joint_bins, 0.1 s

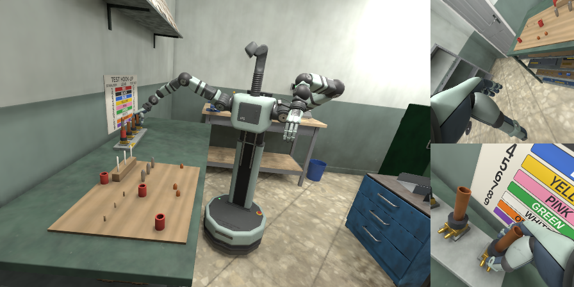R joints 139 49 -66 74 -38 -4 18, 347 -730 66, 25 14 -96, 51 -86 1, 41, tips 13 12 105, 20 66 106, 5 66 106, -9 34 53. L joints 151 49 50 110 65 -8 -33, 504 266 243, 0 0 -100, -100 0 0, 81, tips 13 10 103, 18 -89 104, 3 -89 105, -11 -90 102. Torso joints 705. Base. Camera 1351 286 455, -87 -35 -34, -41 91 11

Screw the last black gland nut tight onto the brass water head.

138 151 141 96 120 95 105 131 128 128 128 128 128 128 128 128 128 128 128 128 128 128 128 128 128 127 128 255 128 128 128 128 128 128 128 128 128 128 128 128 127 128 128 128
